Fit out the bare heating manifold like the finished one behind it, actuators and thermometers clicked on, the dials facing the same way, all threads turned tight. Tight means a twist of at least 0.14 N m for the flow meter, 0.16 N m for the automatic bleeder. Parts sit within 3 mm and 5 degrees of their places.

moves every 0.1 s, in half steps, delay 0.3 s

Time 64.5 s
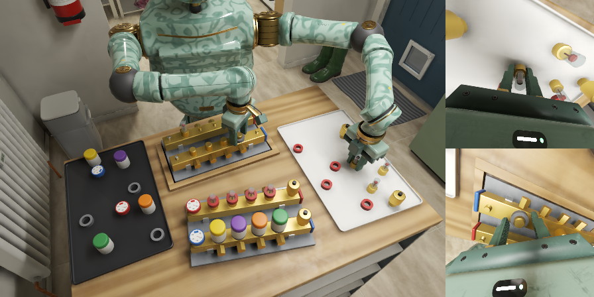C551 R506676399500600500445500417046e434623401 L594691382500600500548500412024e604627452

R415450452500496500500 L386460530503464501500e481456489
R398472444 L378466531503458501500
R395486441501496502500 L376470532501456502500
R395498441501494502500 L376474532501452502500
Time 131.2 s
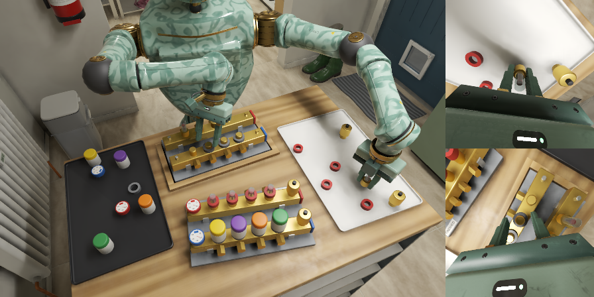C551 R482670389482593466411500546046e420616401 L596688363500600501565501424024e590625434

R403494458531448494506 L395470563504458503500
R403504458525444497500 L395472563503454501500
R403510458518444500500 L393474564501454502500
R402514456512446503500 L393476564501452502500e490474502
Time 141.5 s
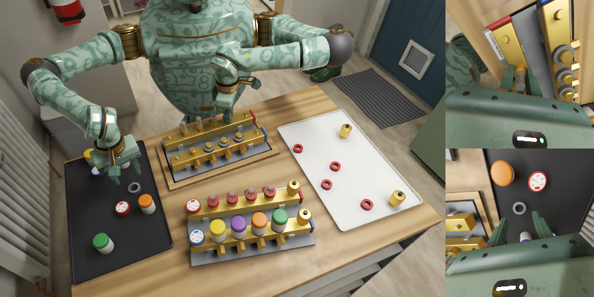C551 R427674363501600500414501448052e373622411 L500678420501600500477500403024e571617421

L501498502502622499500
L501498502500620500500e494556492
L501498502500620500500
L501498502500622500500
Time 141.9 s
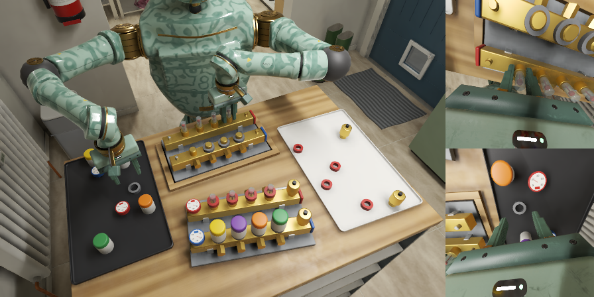C551 R427674363501600500414501448052e373622411 L500678419501600500405501468024e571627419

L501498502500622500500
L501498502500620500500e495528498
L501498502500612500514e497514499
L501498502500572500500
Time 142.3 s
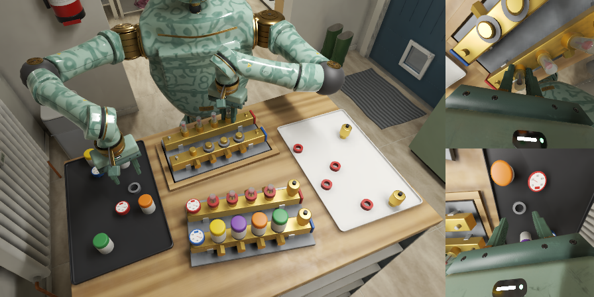C551 R427674363501600500414501448052e373622411 L500678419501600500415501553024e569638417

L501498502500528500500
hold
hold
hold
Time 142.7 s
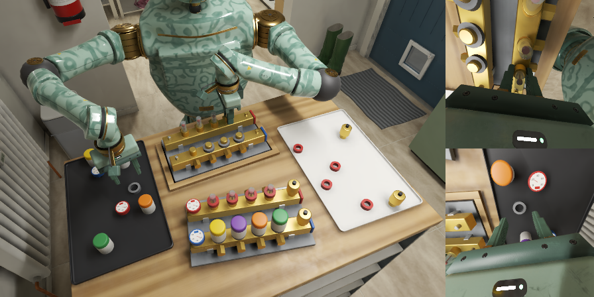C551 R427674363501600500414501448052e373622411 L500678419501600500474501597024e568643417

L501500502500490500500
L499500503500450500500
L499498503500406500500
L500498500500384500500
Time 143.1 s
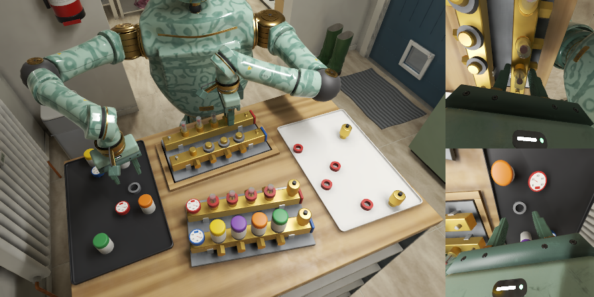C551 R427674364501600500414501448052e373622411 L500678419501600500476501597038e568643417

L500498500500380500500e510452506
L500498500501378502500
L499500503498378501500
L499500503498380501500
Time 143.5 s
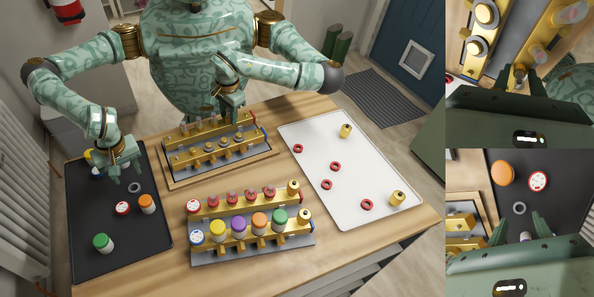C551 R427674364501600500414501448052e373622411 L500678420502600500427501569038e570635418

L499498503500380500500
L500498500501378502500
L500498500500378500500e499454512
L501498502500380500500
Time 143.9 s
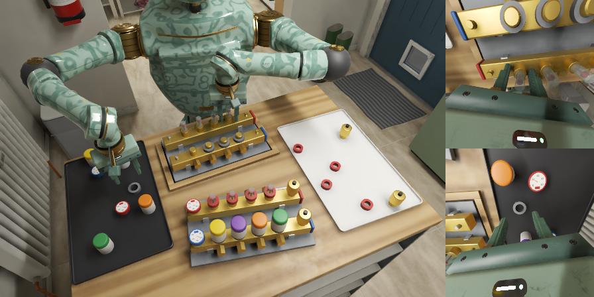C551 R427674363501600500414501448052e373622411 L500678420501600500400501498038e571624420

L501498502500380500500
L500498500500380500500
L498498501500380500500
L498498501500378500500
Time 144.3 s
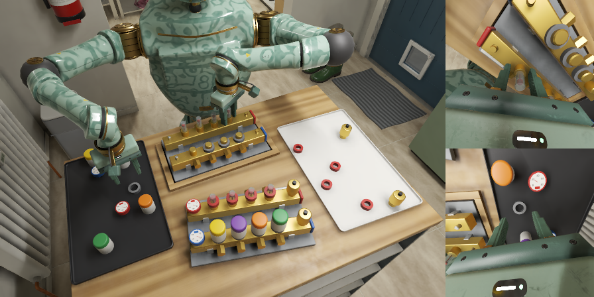C551 R427674363501600500414501448052e373622411 L500678420501600500448501415038e571614422

L501500502500378500500
L501498502500378500500
L501498502498380501500
L500498500498380501500
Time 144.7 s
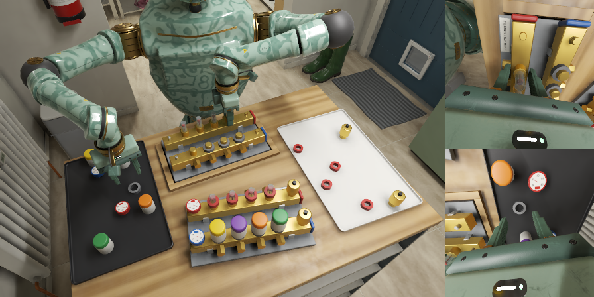C551 R427674363501600500414501448052e373622411 L500678420501600500533500406038e568603426

L500498500501380502500
L502498499501378502500e479466521
L501498502500386500462e493488508
L501500502500428500500
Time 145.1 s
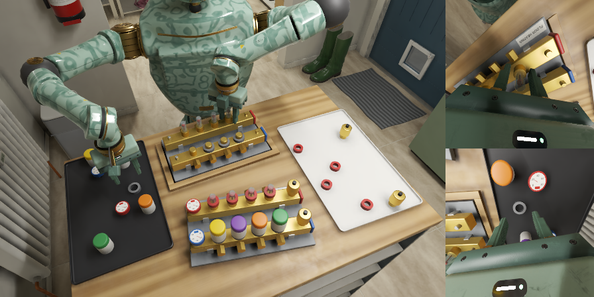C551 R427674364501600500414501448052e373622411 L500678420501600500594499467038e563592431

hold
Le504504498
hold
hold
